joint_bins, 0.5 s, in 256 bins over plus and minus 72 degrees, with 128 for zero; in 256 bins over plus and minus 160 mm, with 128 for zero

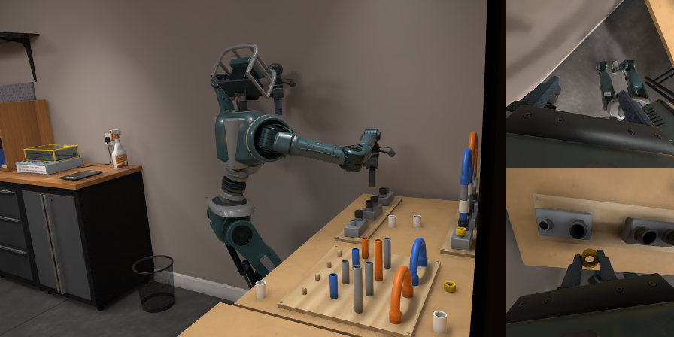R joints 70 32 -67 82 -108 100 78, 529 -183 101, -2 0 -100, -54 -84 1, 29. L joints 0 132 34 114 141 -96 25, 302 269 412, 0 -1 -100, -27 -96 1, 110. Torso joints 394. Base. Camera -539 -1703 585, 32 92 -21, 94 -34 -8

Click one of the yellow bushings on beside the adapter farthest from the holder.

137 107 122 87 126 120 81 0 128 128 128 128 128 128 128 255 128 128 128 128
